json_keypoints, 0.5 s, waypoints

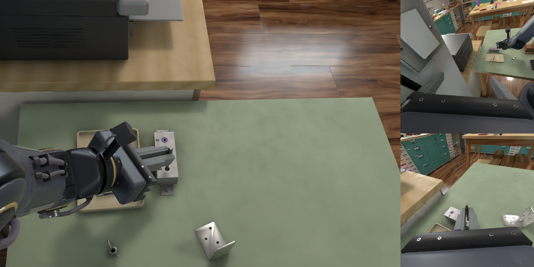R 362 -508 91, 49 -70 -52, -81 -59 2, 7. L 363 20 343, 48 -72 -51, -88 -38 -29, 110. Camera 5 -479 765, 51 -12 -85, 1 -99 14
{"right": {"points": [302.7, -424.4, 153.3, 372.3, -500.4, 90.4, 350.8, -516.0, 91.0]}, "left": {"points": [304.9, 106.3, 403.5, 305.5, -4.6, 324.0, 419.5, 45.3, 361.5]}}

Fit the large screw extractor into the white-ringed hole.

{"right": {"points": [302.2, -424.2, 132.8, 369.2, -502.2, 70.0, 352.9, -514.0, 70.5]}, "left": {"points": [305.0, 106.2, 403.3, 305.7, -4.8, 323.9, 419.7, 45.2, 361.5]}}
